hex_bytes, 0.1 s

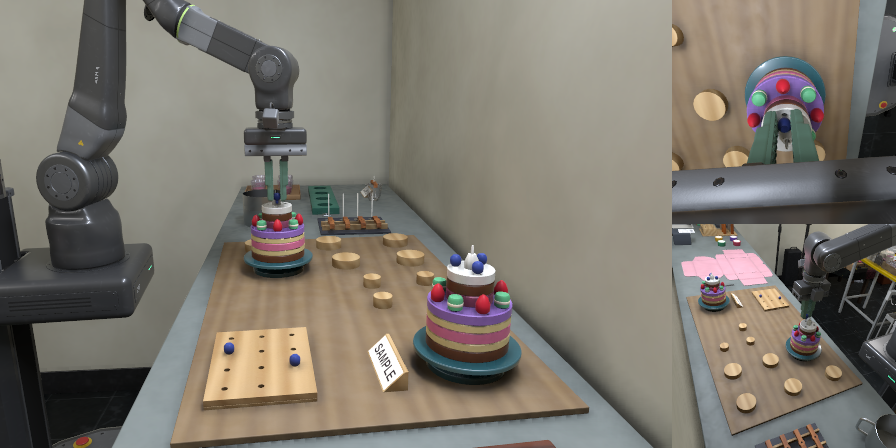R -111 189 953, -1 100 0, -99 -1 -12, 12. Base. Camera 357, 0 25 97, 100 0 0

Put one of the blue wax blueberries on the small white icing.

7F87FD82F800800800EBC800800800
